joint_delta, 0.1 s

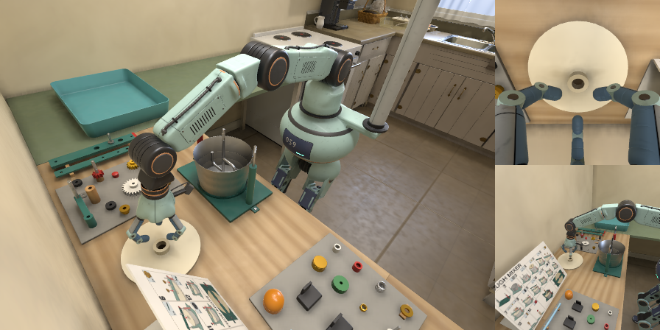R joints -3 68 43 -1 57 -57, 712 38 79, 12 0 -99, 49 87 6, 50, tips 0 -33 135, 28 17 134, -29 17 134. Torso joints 306. Base. Camera 834 455 661, -55 -53 -64, -73 68 7

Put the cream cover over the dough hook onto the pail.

R500505496500499499501t500500500i500500500m500500500 B500500500
